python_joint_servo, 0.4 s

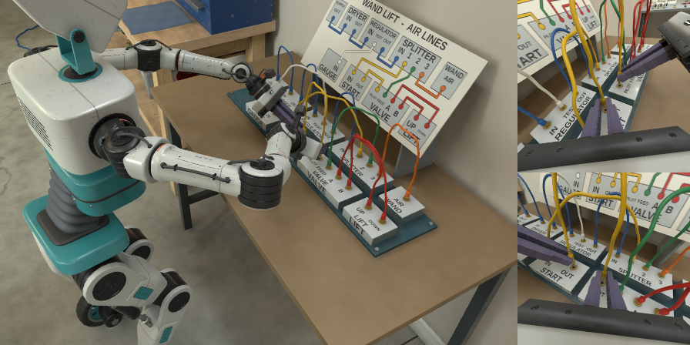R joints 101 66 -119 110 -140 34 64, 611 -304 889, 77 14 -62, 18 -98 0, 12. L joints 79 -1 -89 50 -76 34 -29, 636 -199 886, 31 -74 -59, -92 -39 0, 12. Torso joints 305. Base. Camera -255 -1030 1783, 49 57 -67, 76 -65 0
right.servo_j([1.763, 1.158, -2.068, 1.916, -2.448, 0.599, 1.123])
right.gripper.move(0.012)
left.servo_j([1.385, -0.024, -1.552, 0.868, -1.324, 0.586, -0.511])
left.gripper.move(0.012)
torso.move(0.305)
base.move(0.000, 0.000, 0.000)

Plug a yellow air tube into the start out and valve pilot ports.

right.servo_j([1.699, 1.146, -2.052, 1.896, -2.513, 0.582, 1.173])
right.gripper.move(0.000)
left.servo_j([1.348, -0.045, -1.545, 0.822, -1.318, 0.579, -0.560])
left.gripper.move(0.000)
